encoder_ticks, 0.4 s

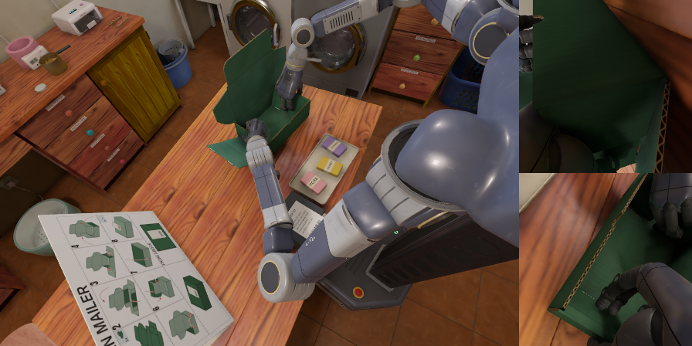R joints 27 84 -106 71 105 -60 -51, 515 -101 874, 0 -31 -95, 0 95 -31, 31, tips 15 27 124, 24 72 126, 6 75 124, -10 40 63, -21 40 57. L joints 62 44 -100 92 49 -20 -74, 566 114 858, 83 5 -56, -6 100 0, 0, tips 14 -37 124, 23 -49 125, 6 -50 125, -10 -43 56, -22 -42 51. Torso joints 596. Base. Camera 121 453 1550, 39 -31 -87, -75 -65 -10
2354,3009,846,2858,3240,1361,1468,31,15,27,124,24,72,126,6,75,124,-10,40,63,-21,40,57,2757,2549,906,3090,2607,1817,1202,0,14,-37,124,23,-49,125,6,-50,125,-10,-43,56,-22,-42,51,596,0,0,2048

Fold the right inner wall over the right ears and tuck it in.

2355,3009,846,2859,3240,1360,1468,14,16,34,122,24,65,125,6,73,125,-10,41,62,-21,40,56,2761,2547,901,3091,2604,1828,1198,0,18,-60,114,21,-39,120,5,-38,118,-10,-43,56,-21,-42,51,596,0,0,2048
